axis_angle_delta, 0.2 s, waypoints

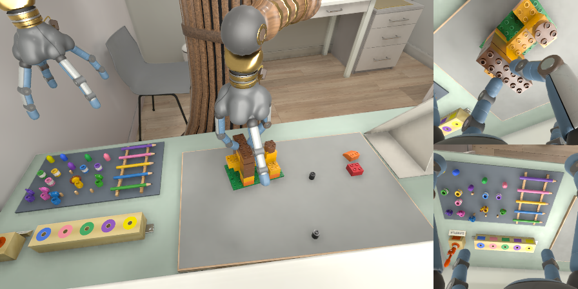R 585 -39 269, 0 0 -100, 0 100 0, 195, tips 0 -110 179, 109 0 179, 0 109 179, -109 0 179. L 424 420 155, 0 -1 -100, -76 65 0, 23, tips 0 21 179, 141 0 162, 0 -21 179, -143 0 160. Base. Camera 807 642 595, -55 -45 -71, -56 82 -9

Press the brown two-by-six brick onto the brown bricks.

right position: 0.0 0.0 0.0
left position: 0.0 0.0 0.0; gripper: 1.7; thumb: 0.0 -0.4 -0.2; index: 0.5 0.0 -0.4; middle: 0.0 0.6 -0.3; ring: -0.3 0.0 -0.3
base: 0.0 0.0 0.0
